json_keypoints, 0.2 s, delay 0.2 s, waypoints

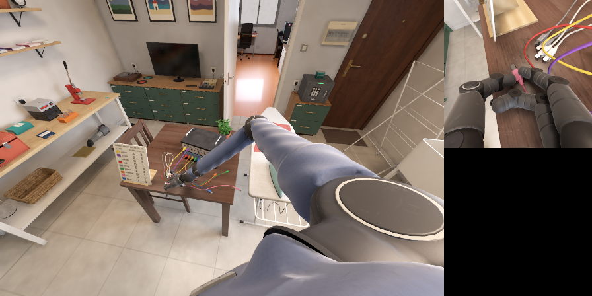R 876 -73 762, 57 44 -69, 44 -87 -20, 0, tips 0 -15 168, 15 9 176, -15 -25 119. Base. Camera 126 -51 1738, 61 -39 -69, -54 -84 0
{"arm": {"points": [807.3, -126.1, 844.8, 871.1, -64.2, 763.6, 880.0, -81.7, 759.6], "thumb": [0.0, -15.1, 167.7], "index": [15.2, 9.3, 175.6], "middle": [-15.2, -25.0, 119.3]}, "base": [0.0, 0.0, 0.000]}

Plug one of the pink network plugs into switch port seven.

{"arm": {"points": [807.4, -125.8, 841.4, 871.2, -64.3, 759.8, 880.0, -81.8, 756.0], "thumb": [0.0, -1.1, 160.7], "index": [15.2, -4.7, 168.6], "middle": [-15.2, -24.6, 118.9]}}
